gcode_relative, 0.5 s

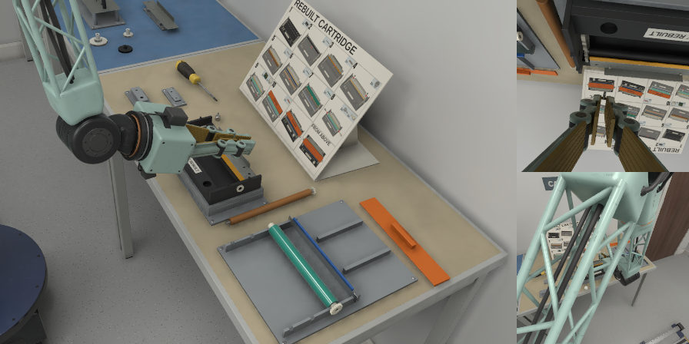R 656 -482 125, 92 3 -39, -1 100 5, 8. Base. Camera 197 -1220 818, 43 62 -66, 86 -50 8

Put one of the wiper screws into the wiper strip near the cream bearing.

G91 G1 X3.2 Y-12.1 Z-40.1 A-2.0 B-0.8 C-3.6 S6.9
